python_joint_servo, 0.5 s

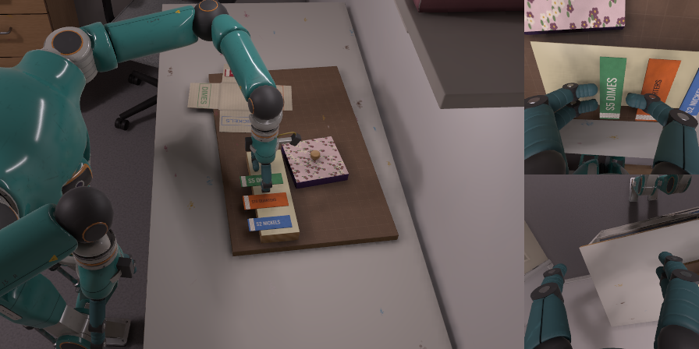R joints 61 122 -5 120 130 -100 -50, 336 -351 265, 0 0 -100, 0 100 0, 126, tips 0 -75 146, 12 74 147, -12 74 147. L joints 111 58 -76 97 -86 87 -12, 532 130 58, 1 0 -100, 25 -97 0, 35, tips 0 27 130, 12 -25 131, -12 -25 131. Torso joints 380. Base. Camera 584 -793 1106, -4 66 -75, 99 10 4
right.servo_j([1.065, 2.137, -0.093, 2.087, 2.268, -1.740, -0.879])
right.gripper.move(0.126)
right.move_thumb(0.000, -0.075, 0.146)
right.move_index(0.012, 0.074, 0.147)
right.move_middle(-0.012, 0.074, 0.147)
left.servo_j([1.929, 1.006, -1.325, 1.695, -1.502, 1.518, -0.204])
left.gripper.move(0.035)
left.move_thumb(0.000, 0.027, 0.130)
left.move_index(0.012, -0.025, 0.131)
left.move_middle(-0.012, -0.025, 0.131)
torso.move(0.380)
base.move(0.000, 0.000, 0.000)

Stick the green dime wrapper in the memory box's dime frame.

left.servo_j([1.911, 1.008, -1.331, 1.706, -1.517, 1.501, -0.198])
left.gripper.move(0.036)
left.move_middle(-0.012, -0.025, 0.130)
